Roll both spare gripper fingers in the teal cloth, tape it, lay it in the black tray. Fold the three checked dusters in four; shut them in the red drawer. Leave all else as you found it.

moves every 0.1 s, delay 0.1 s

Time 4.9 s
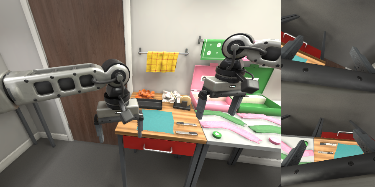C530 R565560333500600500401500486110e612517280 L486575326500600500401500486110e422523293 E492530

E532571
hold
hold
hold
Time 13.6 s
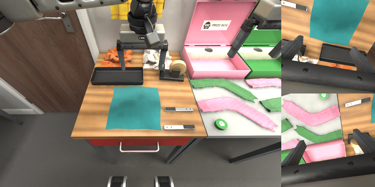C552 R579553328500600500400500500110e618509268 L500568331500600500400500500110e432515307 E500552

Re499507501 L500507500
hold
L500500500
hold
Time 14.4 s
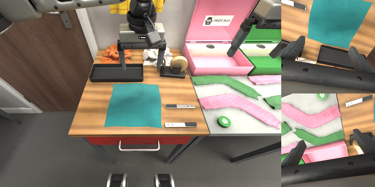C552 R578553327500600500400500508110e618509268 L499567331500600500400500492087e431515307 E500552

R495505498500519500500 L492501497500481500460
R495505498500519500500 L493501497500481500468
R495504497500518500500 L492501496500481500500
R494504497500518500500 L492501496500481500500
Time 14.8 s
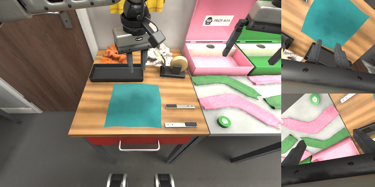C552 R576555326500600500408500539110e618509269 L495568329500600500408500460030e427515306 E500552

R494505498500519500500 L492501497500482500500
R495505498500519500500 L492501497500482500500
R495505498500519500500e500497499 L493501497500481500500
R495504497500519500500 L493501497500481500500
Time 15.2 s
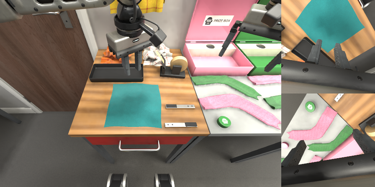C552 R574557325500600500421500561110e618510269 L492568327500600500421500439030e424515305 E500552

R495504498500518500500 L492501497500481500500
R495504498500518501500 L492501497500481500500
R495504498500519500500 L492501497500481500500
R495504497500519500500 L492501496499482500500e493497497
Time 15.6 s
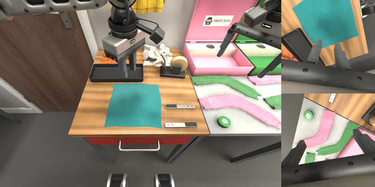C552 R571559324500600500441500581110e618509269 L489569326500600500441500419030e421514304 E500552

R495505497500518500500 L492501497499482500500e492494496
R495505498500518500500 L492501497500481500500e491497496
R495504498500519500500 L493501496500481500500
R494504498500519500500 L492501497500481500500
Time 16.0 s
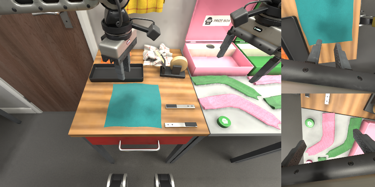C552 R569561323500600500466500594110e617509270 L485569325500600500467500406030e417513303 E500552

R494505497500519500500 L492501497500482500500
R495505497500518500500e499496500 L492501497500482500500
R495505498500518500500 L492501496500481500500
R494504498500519500500 L493502496500481500500
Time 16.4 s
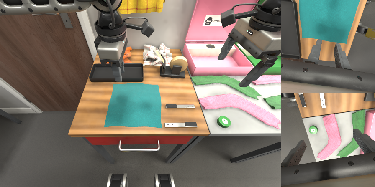C552 R567563322500600500493500600110e617508270 L482569323500600500494500400030e414513301 E500552

R494505497500519500500 L493502496500481500500
R494505497501519500500 L493502496500481500500
R494504497500519500500 L493502495500482500500
R494504497500518501500 L493502495500482500500
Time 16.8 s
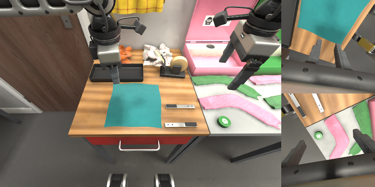C552 R564565321500600500522500597110e616508271 L479570322500600500523500403030e410512300 E500552

R494505497500518501500 L492502496500481500500
R494505496500519500500 L492502495500481500500
R493504496500519500500 L493502495499481500500e495496496
R493505497500519500500 L493502495499482500500
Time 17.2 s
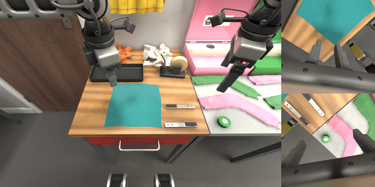C552 R562567319500600500549500587110e616508272 L476571319500600500549500413030e407512298 E500552

R494505497500519500500e497495502 L493502496500482500500
R494505497500518500500 L492502496500481501500
R495504497500517500500 L493502495500482501500
R497503498500511500500 L496501497500489500500
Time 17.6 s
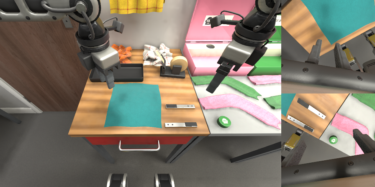C552 R559569318500600500571500571110e615507273 L472572317500600500572500430030e404511296 E500552

hold
hold
hold
R497502499500508500500 L497501498500492500500
R494504498500516500500 L494502496500484500500
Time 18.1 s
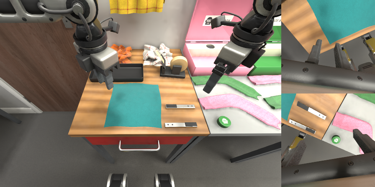C552 R558569318500600500575500566110e615507273 L472572317500600500576500435030e403511295 E500552

R493505497500518500500 L492502495500481500500
R494504497500519500500 L492502495500481500500
R494504497500519500500 L493502495500482500500
R494505497500519500500 L493502496500482500500
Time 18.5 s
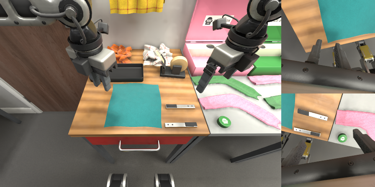C552 R556571317500600500590500544110e614506275 L469573315500600500590500457030e400511293 E500552

R494505496500519500500 L493502496500481500500
R494505496500518500500e497497503 L493502495500481500500
R494505497500518500500e496495503 L493502495500481500500
R494505497500519500500 L493502496500481500500e496497495
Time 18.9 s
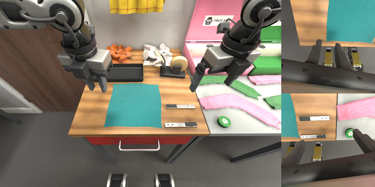C552 R553573315500600500598500517110e612506276 L466574313500600500599500484030e397512291 E500552

R494505497500519501500 L493502496500481500500
R494505498500519501500 L494503495500482500500
R494505498500519500500 L495503496500482500500
R494506498500518500500 L495503496499481500500
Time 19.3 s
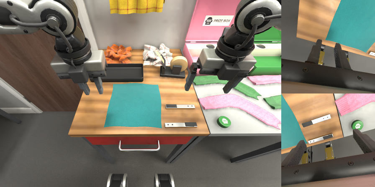C552 R550576314500600500599500488110e611505278 L463575311500600500599500512030e395511288 E500552

R495506498500518500500 L495502495499481500500
R495506498500519500500 L495502495500482501500
R495505498500519500500 L494503496500482501500
R495505498500519500500 L494503496500481500500
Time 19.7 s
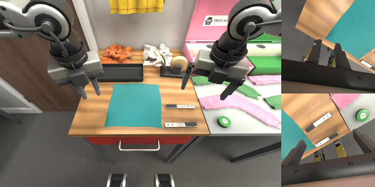C552 R548578313500600500591500458110e609505280 L460576309500600500591500542030e392512286 E500552

R494506498500519500500 L495503496500481500500
R494506497500518500500e494496505 L495502496500481500500e496497495
R495506498500518500500 L495502496500481500500
R495505498500519500500 L495503496500482500500
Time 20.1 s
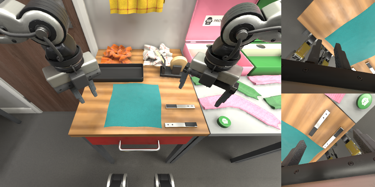C552 R546581312500600500578500437110e608505282 L458577307500600500577500564030e391511285 E500552

R495506498500519500500 L495503496500482500500
R494506498500519500500 L494503496500481500500
R494506498500519500500 L495502496500481500500
R495505498500518500500 L495503496500481500500
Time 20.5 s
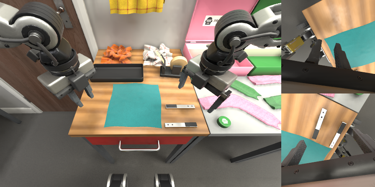C552 R543583311500600500556500417110e605504284 L456578306500600500556500583030e388512283 E500552

R495506498500518500500 L495503496500481500500
R494506497500519500500 L495503495500482500500
R494506497500519500500e493497505 L495502496500482500500
R495505498500519500500 L494502496500481500500
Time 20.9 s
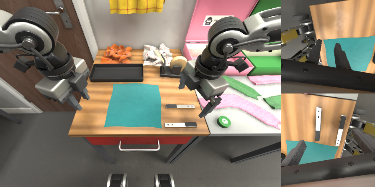C552 R541586310500600500531500405110e603505286 L454580304500600500530500595030e386513280 E500552

R495505498500519501500 L494502496500481500500e496499494
R495505498500517501500 L495503496500483500500e497498495
R497503499500510500500 L498502497500490500500
hold
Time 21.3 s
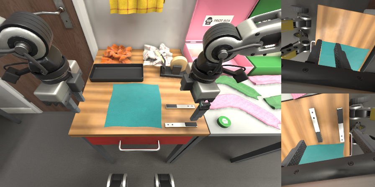C552 R539588309500600500504500400110e601504288 L451581302500600500503500600030e384513278 E500552

R500500500500501500500 L500500500
L500500500499500500500
R500500500
hold
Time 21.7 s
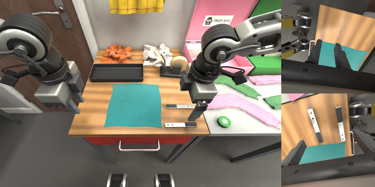C552 R538588309500600500500500400110e601504288 L451581302500600500500500600030e384513278 E500552

R500502500
R500511500
R499522500
R499527500
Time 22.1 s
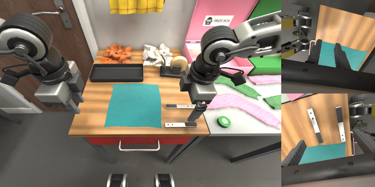C552 R538592309500600500500500400110e600506290 L451581302500600500500500600030e384513278 E500552

R499527500500499500500e497517508
R499526500e499523507
R499524499e501525505
R499515499e501516503
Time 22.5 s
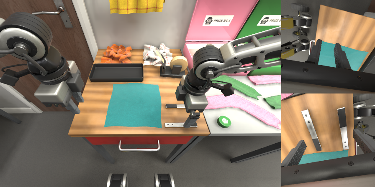C552 R538603309500600500501500400110e599515293 L451581302500600499500501600030e384513278 E500552

R500505500
hold
hold
hold
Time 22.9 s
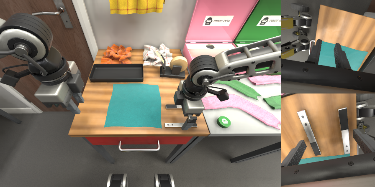C552 R538606309500600500501500400110e599517293 L451581302500600500500500600030e384513278 E500552

R500501500
R500503500e503508499
R500504500e503511499
R500503500e503509499
R500503500
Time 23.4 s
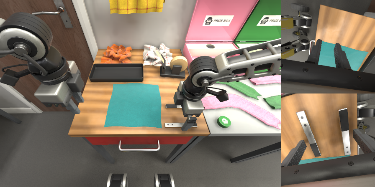C552 R538607309500600500501500400110e600519293 L451581302500600499500501600030e384513278 E500552

R500503500
R500503500
R500503500500501500500
R500504500
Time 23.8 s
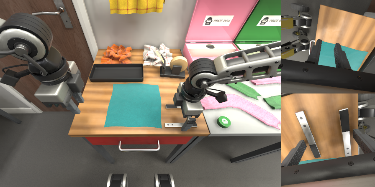C552 R538608309500600500501500400110e600521293 L451581302500600500500500600030e384513278 E500552

R500504500
R500503500
R500503500
R499503500
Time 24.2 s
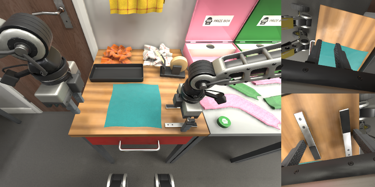C552 R538610309500600500500500400110e600522293 L451581302500600500500500600030e384513278 E500552

R500504500
R500504500
R500503500
R500500500
hold
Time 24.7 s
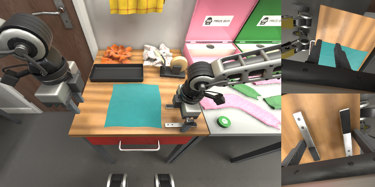C552 R538611309500600500500500400110e600523294 L451581302500600500500500600030e384513278 E500552

hold
hold
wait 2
R500499500500500500491
hold
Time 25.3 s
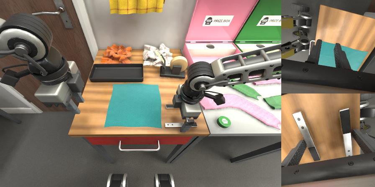C552 R538611309500600500500500400110e600523293 L451581302500600499500501600030e384513278 E500552

R501499500500500500491
hold
R500500500500500500491
hold
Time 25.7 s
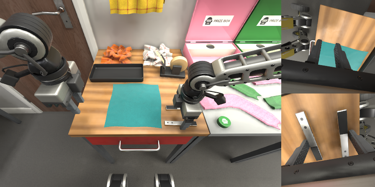C552 R538611309500600500500500400092e600523293 L451581302500600500500500600030e384513278 E500552

R500500500500500500491
R500500500
R500500500500500500491
hold
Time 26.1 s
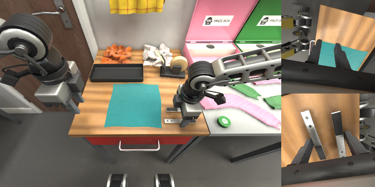C552 R538610309500600500500500400074e600523293 L451581302500600500500500600030e384513278 E500552

R500500500500500500491
hold
R500500500500500500491
hold
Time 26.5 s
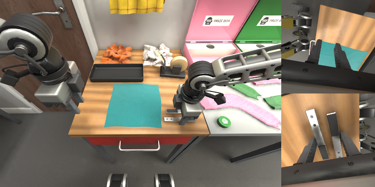C552 R538610309500600500500500400056e600523293 L451581302500600500500500600030e384513278 E500552

R500501500500500500491
hold
R500500500500500500491
hold
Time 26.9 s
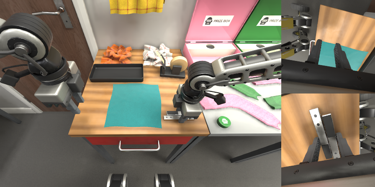C552 R538611309500600500500500400038e600523293 L451581302500600500500500600030e384513278 E500552

hold
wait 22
R498494501
R496487501501500500500
R493485501
